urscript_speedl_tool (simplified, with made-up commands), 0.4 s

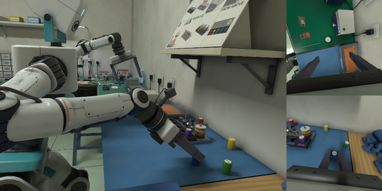R 175 289 522, 74 64 17, 23 0 -97, 29. L -75 157 1154, 36 93 9, 90 -37 21, 128. Base. Camera 326, 1 21 98, 100 -4 0

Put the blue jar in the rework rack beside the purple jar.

right: speedl(in_tool([0.008, -0.001, -0.005, 0.00, 0.00, 0.00]), a=5)
right: rq_move(220)
left: speedl(in_tool([0.000, 0.000, 0.000, 0.00, 0.00, 0.00]), a=5)
left: rq_move(0)
set_base([0.000, 0.000, 0.000])
